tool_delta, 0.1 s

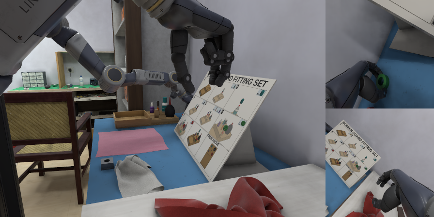R 69 36 356, 18 98 9, 87 -20 44, 40, tips 15 19 124, 24 74 125, 6 74 125, -10 40 66, -21 39 59. L 164 293 1022, 7 97 24, -97 1 24, 38, tips 15 -23 124, 24 -77 125, 6 -75 125, -10 -40 60, -21 -39 55. Base. Camera 310, 0 23 97, 100 0 0

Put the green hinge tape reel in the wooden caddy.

R500500500500500500501t500500500i500499500m500500500r500500500l500500500 L501503503499500501485t500487497i500511499m500509499r500499497l500500499 B500500500
